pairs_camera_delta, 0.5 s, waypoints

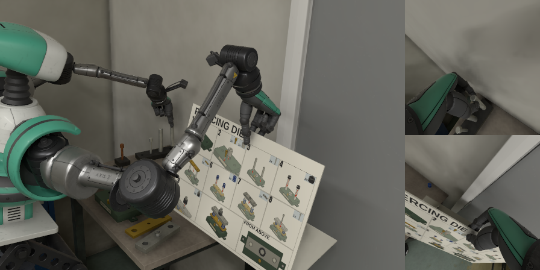R 113 10 1202, -18 94 30, 78 -5 63, 0, tips 16 39 124, 24 50 126, 7 52 124, -10 43 56, -22 42 51. L -120 -48 1960, 22 88 42, 9 41 -91, 4, tips 15 -33 124, 17 -58 125, 7 -45 63, -10 -43 56, -22 -42 50. Base. Camera 907, 4 -91 -42

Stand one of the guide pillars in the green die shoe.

R: position x=-1 y=-1 z=-1 thumb thumb_x=+11 thumb_y=+36 thumb_z=-20 index index_x=-8 index_y=-22 index_z=-12 middle middle_x=-2 middle_y=-14 middle_z=-8 ring ring_x=+0 ring_y=-1 ring_z=+0 little little_x=+1 little_y=-1 little_z=+1 | L: position x=-27 y=+4 z=-107 rotation rx=-0.2 ry=+9.3 rz=+4.2 grip=-4 thumb thumb_x=+2 thumb_y=-15 thumb_z=-5 index index_x=+2 index_y=+14 index_z=-6 middle middle_x=+0 middle_y=+0 middle_z=+0 ring ring_x=+0 ring_y=-1 ring_z=+0 little little_x=+0 little_y=+0 little_z=+0
